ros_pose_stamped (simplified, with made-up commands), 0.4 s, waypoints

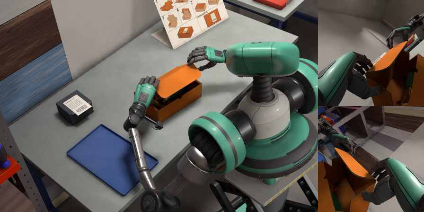R 541 -118 954, 54 65 -53, 12 56 82, 48, tips 15 16 124, 21 80 125, 3 78 125, -12 72 122, -28 75 109. L 537 107 952, 57 -62 -54, -16 56 -81, 53, tips 15 -14 124, 21 -84 126, 4 -79 125, -12 -75 122, -27 -77 109. Base. Camera -550 807 2140, 59 -39 -70, -60 -79 -6
right_pose: {position: {x: 0.5409, y: -0.1179, z: 0.9539}, orientation: {x: 0.184, y: 0.855, z: 0.429, w: 0.226}}
right_gripper: {position: 0.0479}
right_thumb: {thumb_x: 0.0153, thumb_y: 0.0158, thumb_z: 0.1242}
right_index: {index_x: 0.0209, index_y: 0.0800, index_z: 0.1253}
right_middle: {middle_x: 0.0034, middle_y: 0.0776, middle_z: 0.1253}
right_ring: {ring_x: -0.0124, ring_y: 0.0723, ring_z: 0.1218}
right_little: {little_x: -0.0280, little_y: 0.0748, little_z: 0.1090}
left_pose: {position: {x: 0.5373, y: 0.1072, z: 0.9524}, orientation: {x: -0.208, y: 0.852, z: -0.418, w: 0.234}}
left_gripper: {position: 0.0527}
left_thumb: {thumb_x: 0.0149, thumb_y: -0.0137, thumb_z: 0.1243}
left_index: {index_x: 0.0214, index_y: -0.0839, index_z: 0.1257}
left_middle: {middle_x: 0.0042, middle_y: -0.0789, middle_z: 0.1252}
left_ring: {ring_x: -0.0124, ring_y: -0.0750, ring_z: 0.1216}
left_little: {little_x: -0.0274, little_y: -0.0771, little_z: 0.1089}
base: {forward: 0.0000, left: 0.0000, turn_left: 0.000}

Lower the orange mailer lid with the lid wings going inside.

right_pose: {position: {x: 0.5409, y: -0.1333, z: 0.9819}, orientation: {x: 0.236, y: 0.871, z: 0.383, w: 0.197}}
right_gripper: {position: 0.0621}
right_thumb: {thumb_x: 0.0154, thumb_y: 0.0061, thumb_z: 0.1242}
right_index: {index_x: 0.0209, index_y: 0.0893, index_z: 0.1253}
right_middle: {middle_x: 0.0034, middle_y: 0.0876, middle_z: 0.1253}
right_ring: {ring_x: -0.0124, ring_y: 0.0863, ring_z: 0.1218}
right_little: {little_x: -0.0280, little_y: 0.0899, little_z: 0.1090}
left_pose: {position: {x: 0.5378, y: 0.1074, z: 0.9520}, orientation: {x: -0.209, y: 0.852, z: -0.418, w: 0.234}}
left_gripper: {position: 0.0501}
left_thumb: {thumb_x: 0.0159, thumb_y: -0.0150, thumb_z: 0.1243}
left_index: {index_x: 0.0205, index_y: -0.0808, index_z: 0.1248}
left_middle: {middle_x: 0.0042, middle_y: -0.0784, middle_z: 0.1252}
left_ring: {ring_x: -0.0125, ring_y: -0.0753, ring_z: 0.1216}
left_little: {little_x: -0.0273, little_y: -0.0775, little_z: 0.1089}
